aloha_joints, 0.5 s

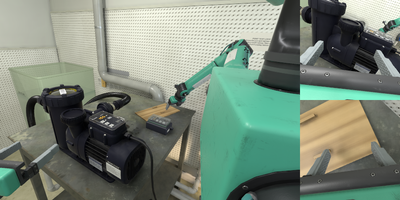R joints 37 114 -83 108 -127 28 79, 309 -763 45, 33 -39 -86, -76 -65 0, 88. L joints 27 19 -13 107 -84 69 -41, 579 66 241, 14 -99 -7, -98 -15 10, 110. Torso joints 720. Base. Camera 197 288 534, 25 -89 -39, -96 -29 5
[0.479, 0.332, -0.221, 1.869, -1.462, 1.211, -0.721, 1.00, 0.653, 1.996, -1.450, 1.889, -2.217, 0.486, 1.379, 0.80, 0.720, 0.000, 0.000, 0.000]

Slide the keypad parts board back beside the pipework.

[0.480, 0.331, -0.222, 1.868, -1.462, 1.211, -0.721, 1.00, 0.677, 1.972, -1.491, 1.873, -2.284, 0.479, 1.428, 0.55, 0.720, 0.000, 0.000, 0.000]
